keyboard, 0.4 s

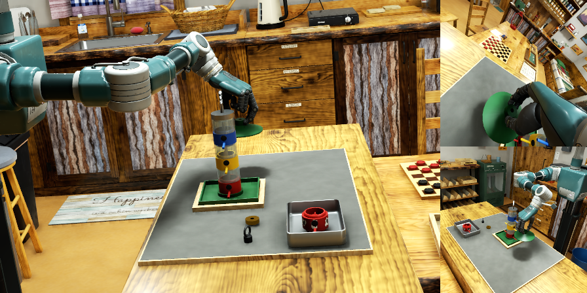R 4 475 1753, -1 100 0, 98 1 -18, 20, tips 15 29 124, 24 64 125, 6 64 125, -10 42 56, -22 42 51. Base. Camera 644, -3 30 95, 99 10 0

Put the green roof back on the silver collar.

> a7 r89 s27 q4 x15 ring 0 2 -1
